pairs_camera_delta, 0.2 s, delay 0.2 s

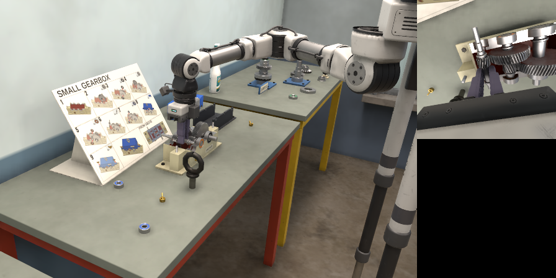R -78 -1 1212, -6 91 40, 46 -33 82, 12. Base. Camera 569, 5 -92 -40

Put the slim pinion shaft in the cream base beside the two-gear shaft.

position x=+0 y=+12 z=+7 rotation rx=+0.0 ry=+0.5 rz=+0.2 grip=-12 | base forward=+0 left=+0 turn_left=+0.0
